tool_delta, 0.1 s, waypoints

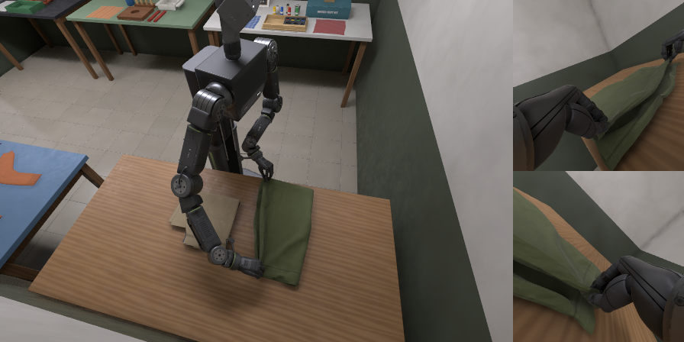R -19 1006 212, 43 90 -9, 88 -44 -20, 0, tips 12 29 104, 19 40 105, 4 40 106, -11 38 102, -23 39 92. L 14 995 638, 15 82 -55, -73 47 50, 0, tips 12 -30 105, 17 -41 105, 3 -40 106, -11 -38 103, -23 -40 92. Base. Camera 1045, -3 82 57, 100 4 0

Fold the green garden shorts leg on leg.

R500494500500500500500t502520492i497489494m500493496r500500500l500501500 L503509503500499500500t502489497i499508497m500504498r500500500l500499500 B500500500
